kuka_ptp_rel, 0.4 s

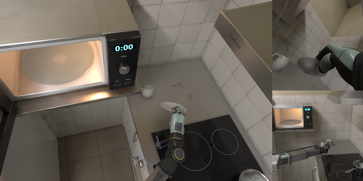R joints 58 84 164 141 105 -33 -106, 633 -682 154, 74 -36 -56, 50 -24 83, 0, tips 16 45 121, 23 56 125, 8 57 124, -10 43 56. Torso joints 652. Camera 244 -291 1045, 52 -22 -83, -27 -96 8

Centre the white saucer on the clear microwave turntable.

PTP_REL {A1 1.20, A2 4.27, A3 -27.3, A4 -26.9, A5 -4.34, A6 -7.48, A7 6.76}
SET_middle({middle_x 0.1, middle_y -0.7, middle_z -1.1})
